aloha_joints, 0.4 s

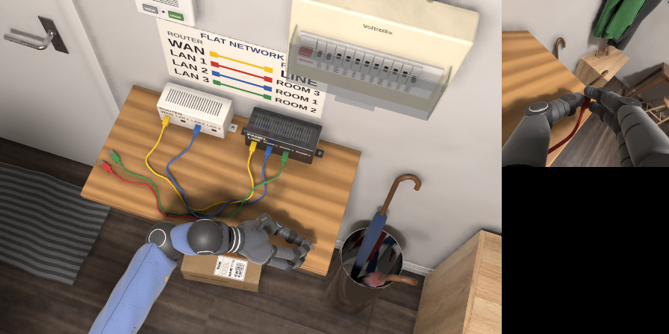R joints -7 11 32 104 59 -52 61, 428 -879 68, 9 -83 -55, -89 -31 32, 2, tips 0 -13 176, 15 6 176, -15 16 178. Torso joints 922. Base. Camera 35 -766 1432, 40 0 -91, 0 -100 0
[-0.123, 0.198, 0.556, 1.823, 1.025, -0.915, 1.069, 0.01, 0.000, -0.013, 0.176, 0.015, 0.006, 0.176, -0.015, 0.016, 0.178, 0.922, 0.000, 0.000, 0.000]

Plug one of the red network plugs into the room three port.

[-0.221, 0.201, 0.634, 1.910, 0.542, -0.959, 1.273, 0.00, 0.000, -0.004, 0.172, 0.015, 0.003, 0.175, -0.015, 0.005, 0.174, 0.922, 0.000, 0.000, 0.000]
